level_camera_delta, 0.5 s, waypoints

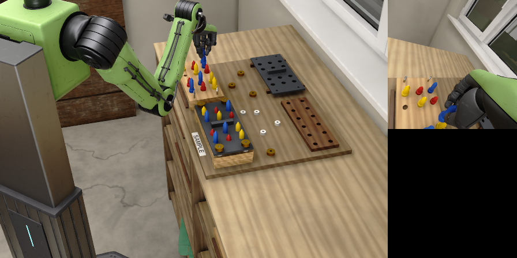R -1 882 1599, 0 100 0, 51 0 86, 7, tips 15 35 124, 24 57 126, 7 57 126, -10 41 61. Base. Camera 1060, -2 60 80, 100 4 0

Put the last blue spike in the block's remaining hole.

R436526547500469500493t500505499i499497499m500498499r500500501 B500500500
